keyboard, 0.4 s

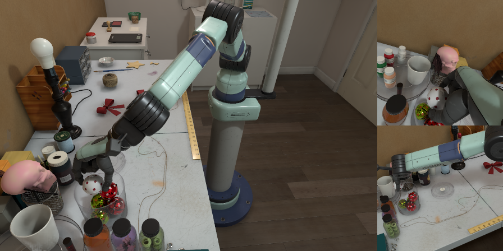R -218 491 390, -13 96 -24, -98 -9 19, 31, tips 15 14 124, 14 74 125, 6 45 63, -10 42 56, -22 42 51. Camera 1394, 2 61 79, 100 -4 0

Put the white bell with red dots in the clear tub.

> f30 x15
